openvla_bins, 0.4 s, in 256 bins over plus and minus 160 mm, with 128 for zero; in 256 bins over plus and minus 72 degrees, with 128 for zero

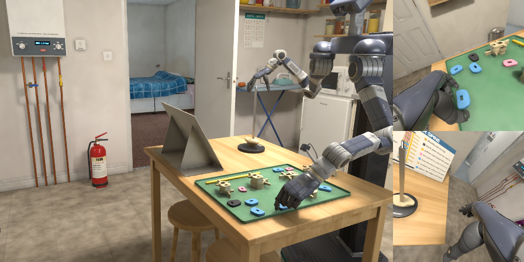R 377 -243 1938, -1 97 25, -100 0 -5, 96, tips 15 -12 123, 21 106 124, 4 106 125, -13 107 122, -28 104 102. L 306 253 1109, -19 82 53, 88 -10 46, 40, tips 15 -9 124, 15 -84 125, 6 -43 74, -10 -40 66, -21 -39 59. Base. Camera 1275, 1 -97 -25

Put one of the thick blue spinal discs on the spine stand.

128 128 128 128 128 128 255 128 128 128 128 128 128 128 128 128 128 128 128 128 128 128 127 131 129 128 128 128 106 128 128 128 128 128 128 128 128 128 128 128 128 128 128 128 128 128 128
